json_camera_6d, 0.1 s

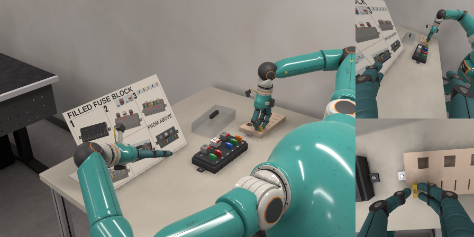R 327 27 1560, -2 85 52, 68 -37 64, 13, tips 0 -16 145, 12 14 146, -12 14 147. L -94 98 1144, 52 2 85, 85 2 -52, 126, tips 0 75 145, 12 -74 147, -12 -74 147. Base. Camera 814, -4 -88 -47
{"right": {"position": [0.327, 0.027, 1.560], "rotation": [-0.734, -0.367, 0.571, 0.679, -0.367, 0.636], "gripper": 0.013, "thumb": [0.000, -0.016, 0.145], "index": [0.012, 0.014, 0.146], "middle": [-0.012, 0.014, 0.147]}, "left": {"position": [-0.094, 0.098, 1.144], "rotation": [0.033, -0.999, 0.009, 0.853, 0.023, -0.522], "gripper": 0.126, "thumb": [0.000, 0.075, 0.145], "index": [0.012, -0.074, 0.147], "middle": [-0.012, -0.074, 0.147]}, "base": [0.000, 0.000, 0.000]}

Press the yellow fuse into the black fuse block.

{"right": {"position": [0.327, 0.028, 1.561], "rotation": [-0.734, -0.368, 0.570, 0.678, -0.367, 0.636], "gripper": 0.013, "thumb": [0.000, -0.016, 0.145], "index": [0.012, 0.014, 0.146], "middle": [-0.012, 0.014, 0.146]}, "left": {"position": [-0.094, 0.098, 1.143], "rotation": [0.033, -0.999, 0.009, 0.853, 0.023, -0.522], "gripper": 0.126, "thumb": [0.000, 0.075, 0.145], "index": [0.012, -0.074, 0.147], "middle": [-0.012, -0.074, 0.147]}, "base": [0.000, 0.000, 0.000]}
